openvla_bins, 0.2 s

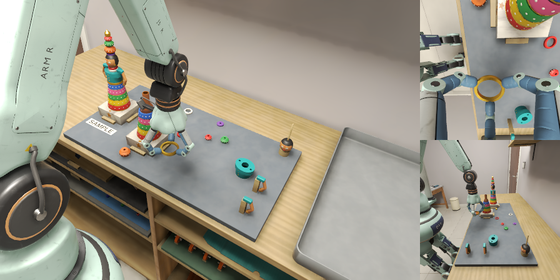R -111 26 813, -6 74 67, 88 -27 39, 46, tips 0 -32 133, 26 15 132, -27 16 132. Base. Camera 678, 7 -74 -67

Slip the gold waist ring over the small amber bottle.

115 87 124 127 142 141 57 128 128 128 128 128 128 128 128 128 128 128 128
